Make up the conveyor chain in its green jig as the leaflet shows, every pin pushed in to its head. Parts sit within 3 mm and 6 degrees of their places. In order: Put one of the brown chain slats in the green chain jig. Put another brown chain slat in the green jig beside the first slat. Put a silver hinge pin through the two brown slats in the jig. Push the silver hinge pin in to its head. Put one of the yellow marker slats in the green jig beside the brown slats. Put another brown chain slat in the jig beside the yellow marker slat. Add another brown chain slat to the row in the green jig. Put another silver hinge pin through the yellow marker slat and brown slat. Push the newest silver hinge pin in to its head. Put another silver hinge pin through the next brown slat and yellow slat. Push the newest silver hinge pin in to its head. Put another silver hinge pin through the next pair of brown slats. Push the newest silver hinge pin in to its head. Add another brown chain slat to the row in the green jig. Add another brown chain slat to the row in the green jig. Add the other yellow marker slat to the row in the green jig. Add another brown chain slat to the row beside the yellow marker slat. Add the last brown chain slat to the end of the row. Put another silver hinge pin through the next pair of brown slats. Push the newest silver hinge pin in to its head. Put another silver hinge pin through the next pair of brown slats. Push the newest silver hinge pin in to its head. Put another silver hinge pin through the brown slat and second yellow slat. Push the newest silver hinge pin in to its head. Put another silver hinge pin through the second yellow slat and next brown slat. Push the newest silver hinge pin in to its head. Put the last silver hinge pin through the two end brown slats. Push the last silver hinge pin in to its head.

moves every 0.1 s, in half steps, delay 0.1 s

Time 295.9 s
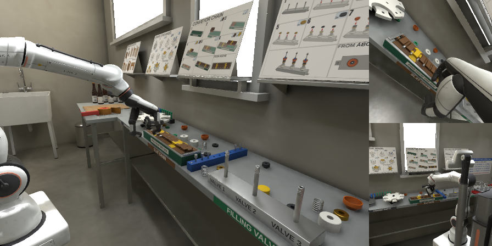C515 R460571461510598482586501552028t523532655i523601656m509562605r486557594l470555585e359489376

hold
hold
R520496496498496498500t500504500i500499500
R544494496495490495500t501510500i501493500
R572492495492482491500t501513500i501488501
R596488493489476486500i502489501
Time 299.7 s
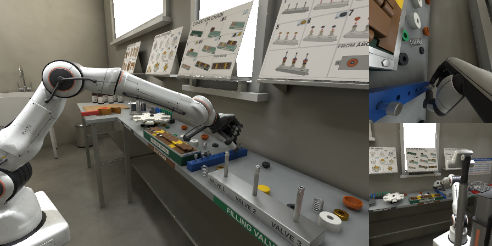C515 R559579451571571495516491598008t524545655i525588657m509562605r486557594l470556584e415506395

hold
Rt500505500i500495500
hold
Rt500505500i500495500
Rt500503500i501495500
Rt500502500i501495500
Rt500503500i501495500
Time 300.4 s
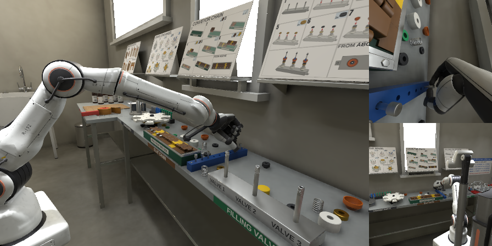C515 R559579451570571495516492598000t524550655i526582657m509562605r486557594l470556584e415506395

Rt500500499i500498499
Rt500503498i500496497m500500497r500501497l500500498
Rt501506496i501494495m500499495r500500496l500500496
Rt501507496i501493496r500500496l501500496
Rt501508497i501493497m500500495r500500496l501501496
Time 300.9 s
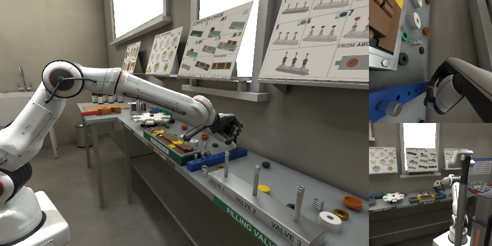C515 R559579451570571495516492598000t524551654i526579656m509562602r486557591l470556582e415506395

Rm500500495r500500496l501501496
Rr500501496
Rm500500496r500501496l500501497
Rm500500496r500501496l500501497
R498486500
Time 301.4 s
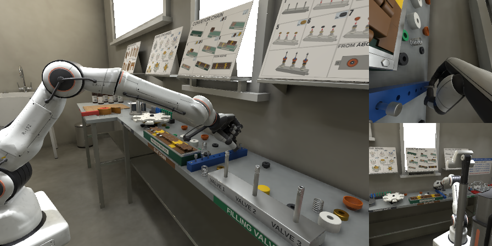C515 R559579451570571495516492598000t525552654i526579656m509561596r486558585l470557577e415506395

R498468498m500501496r499501497l500501497
R494456499500502500500
R488458500501506504500r499502498l500501498
R480462504501512508500m500502498r500502498
R472464505504520511500
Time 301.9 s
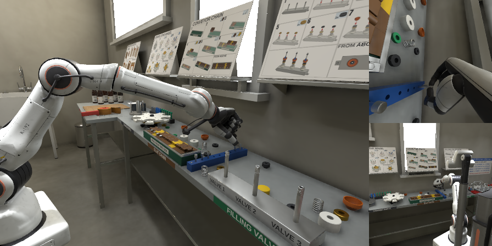C515 R558572451570571494518491598000t525552654i526579656m510562590r486559581l469559573e413504395

R465466506505524515500
R461468507505526515500
R460474505505528515500
R458476505507528517500
R454476504509532519500
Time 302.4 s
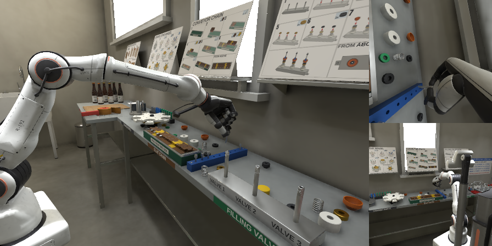C515 R548564452557580484539491591000t525552654i526579656m510564589r486560580l469559572e405500396

R448478505510536521500
R442478504512542522500
R436480505516548523500
R428482505523552524500
R421486504527556524500
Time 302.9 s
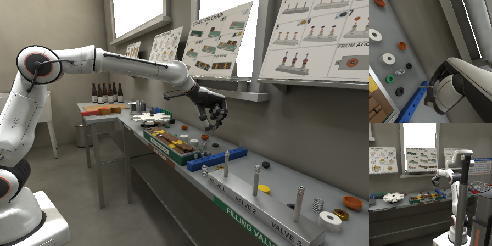C515 R533560453534592478570491571000t525552654i526579656m510564589r486560580l469559572e397496397

R418490505531558523500
R416494505532558521500
R415498503533558516500
R413502503535558512500
R417504503534554510500
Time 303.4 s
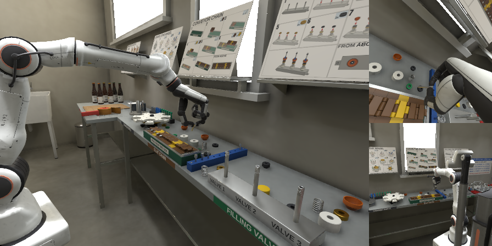C515 R510558456509600497597492522000t525552654i526579656m510564589r486560580l469559572e384491393

R421508504532550507500
R426512505531548503500
R430514504528546499500
R432516506528544497500
R436518507526542495500
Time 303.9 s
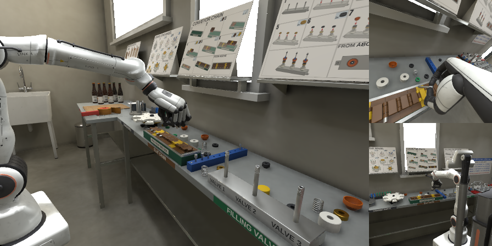C515 R490560458512596524596494473000t525552654i526579656m510564589r486560580l469559572e367489384

R437522509523542494500
R441526511523542492500
R442530514523542490500
R444534518522542488500
R449542521520542484500
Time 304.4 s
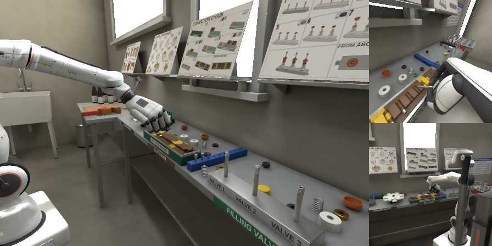C515 R475565462534586538578497437000t524552654i526579656m510564589r486560580l469559572e361489378

R454550525519542482500
R464552529515538483500
R476550527512532488500
R490544522507522493500
R503532516504510497500
